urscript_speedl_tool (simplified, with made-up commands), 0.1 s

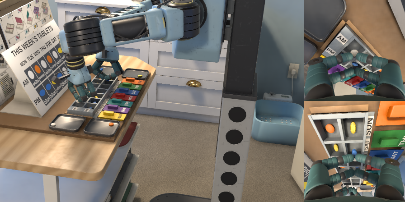R -150 666 1543, -6 96 -27, 97 0 -22, 1, tips 19 -8 109, 19 9 110, -19 7 108, -19 -7 108. L -209 669 1381, 15 98 10, -56 0 83, 5, tips 19 11 110, 19 -11 110, -19 -8 109, -19 7 109. Base. Camera 1492, 2 43 90, 100 -3 0

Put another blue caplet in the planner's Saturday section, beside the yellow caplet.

right: speedl(in_tool([0.009, 0.001, 0.031, 0.00, 0.00, 0.00]), a=5)
right: rq_move(255)
right: set_thumb([0.000, 0.000, 0.000])
right: set_index([0.000, 0.000, 0.000])
right: set_middle([0.000, 0.000, 0.000])
right: set_ring([0.000, 0.000, 0.000])
left: speedl(in_tool([0.000, -0.006, 0.031, 0.00, 0.00, 0.00]), a=5)
left: rq_move(255)
left: set_thumb([0.000, 0.000, 0.000])
left: set_index([0.000, 0.000, 0.000])
left: set_middle([0.000, 0.000, 0.000])
left: set_ring([0.000, 0.000, 0.000])
set_base([0.000, 0.000, 0.00])
